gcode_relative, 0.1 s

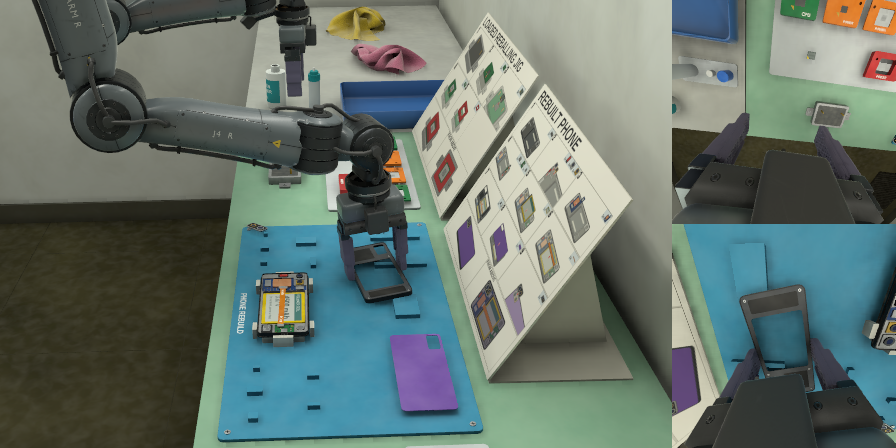R 454 -189 20, 9 -1 -100, -98 -18 -8, 73. L 330 335 146, 2 -2 -100, -4 -100 2, 94. Base. Camera 358 -1350 706, 3 88 -47, 100 -3 -1

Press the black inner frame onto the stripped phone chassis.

T1 G91 G1 X-0.8 Y-0.6 Z4.5 A0.0 B0.0 C-0.3 S67.0
